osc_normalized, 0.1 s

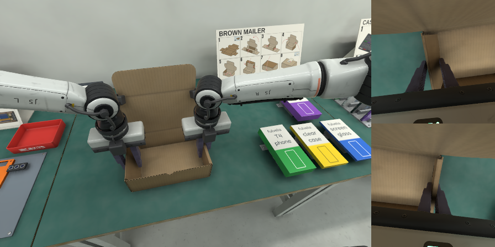R 448 -110 27, 1 -2 -100, 7 -100 2, 9. L 430 124 39, 0 -1 -100, 6 -100 1, 34. Base. Camera 146 -11 519, 67 -9 -74, -13 -99 0

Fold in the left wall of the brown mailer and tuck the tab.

[0.000, 0.000, 0.000, 0.000, 0.000, 0.000, 1.00, -0.003, 0.001, 0.002, 0.005, 0.002, 0.000, 0.99, 0.000, 0.000, 0.000]
